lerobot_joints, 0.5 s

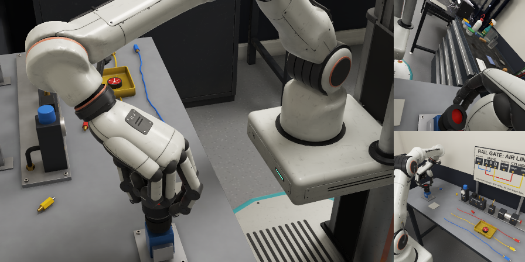R joints -23 33 67 -12 125 -166, 524 312 130, 0 0 -100, -83 56 0, 51, tips 21 30 176, 34 103 178, 9 102 178, -14 57 94, -30 55 85. Torso joints 361. Camera 677 1017 786, -25 -77 -59, -95 30 0
{"j1.pos": -23.4, "j2.pos": 33.2, "j3.pos": 67.0, "j4.pos": -12.5, "j5.pos": 124.6, "j6.pos": -166.2, "grip.pos": 38, "thumb_x.pos": 21.2, "thumb_y.pos": 29.8, "thumb_z.pos": 176.5, "index_x.pos": 33.8, "index_y.pos": 102.8, "index_z.pos": 177.6, "middle_x.pos": 9.3, "middle_y.pos": 102.3, "middle_z.pos": 177.9, "ring_x.pos": -13.9, "ring_y.pos": 57.4, "ring_z.pos": 94.2, "little_x.pos": -30.0, "little_y.pos": 55.4, "little_z.pos": 84.6, "t1.pos": 361.2}

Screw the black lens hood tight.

{"j1.pos": -22.2, "j2.pos": 29.4, "j3.pos": 72.6, "j4.pos": -4.6, "j5.pos": 114.7, "j6.pos": -154.0, "grip.pos": 23, "thumb_x.pos": 22.5, "thumb_y.pos": 49.2, "thumb_z.pos": 172.7, "index_x.pos": 32.9, "index_y.pos": 93.9, "index_z.pos": 176.9, "middle_x.pos": 9.1, "middle_y.pos": 92.1, "middle_z.pos": 175.3, "ring_x.pos": -13.9, "ring_y.pos": 57.4, "ring_z.pos": 90.2, "little_x.pos": -30.0, "little_y.pos": 56.4, "little_z.pos": 81.6, "t1.pos": 361.3}
